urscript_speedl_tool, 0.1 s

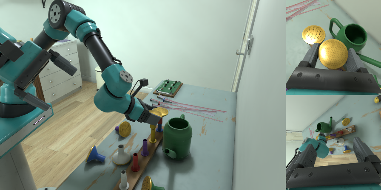R -196 185 413, 75 66 6, -40 53 -75, 94. L 36 404 643, 80 54 27, 32 0 -95, 68. Camera 554, 0 44 90, 100 0 0

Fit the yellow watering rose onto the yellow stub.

speedl(in_tool([0.000, 0.000, 0.000, 0.00, 0.00, 0.00]), a=5) # right
rq_move(0) # right
speedl(in_tool([0.001, -0.004, 0.001, 0.00, 0.00, 0.00]), a=5) # left
rq_move(96) # left
